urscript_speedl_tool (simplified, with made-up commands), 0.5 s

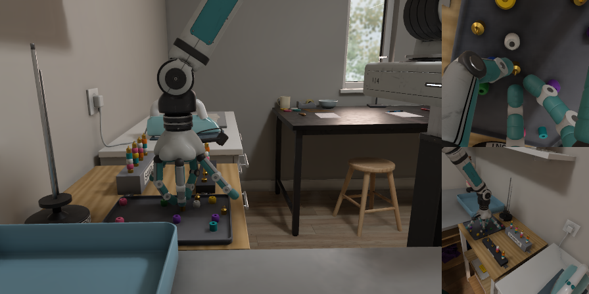R -90 276 675, 0 100 0, -50 0 -86, 18, tips 0 -17 147, 110 -35 132, 10 14 147, -10 14 147, -113 -37 129. Base. Camera 313, 0 24 97, 100 2 0

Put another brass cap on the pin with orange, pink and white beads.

speedl(in_tool([0.000, 0.001, 0.031, 0.00, 0.00, 0.00]), a=5)
rq_move(239)
set_thumb([0.000, 0.009, -0.003])
set_index([-0.002, 0.000, 0.002])
set_middle([-0.004, -0.005, -0.002])
set_ring([0.004, -0.005, -0.002])
set_little([0.000, 0.000, 0.000])
set_base([0.000, 0.000, 0.000])
